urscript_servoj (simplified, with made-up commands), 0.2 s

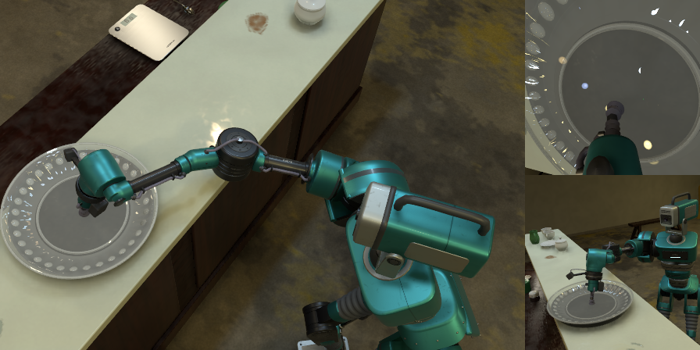R joints 126 24 -84 51 80 -85 -103, 683 -243 1069, 37 -3 -93, -72 -65 -26, 0. Torso joints 403. Camera 476 411 2251, -15 -50 -85, -98 18 6
servoj([2.1938, 0.4110, -1.4732, 0.8866, 1.3921, -1.4905, -1.7988])
rq_move(255)
set_torso([0.403])

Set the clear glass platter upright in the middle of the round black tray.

servoj([2.1866, 0.4210, -1.4738, 0.9045, 1.3866, -1.4799, -1.7857])
rq_move(0)
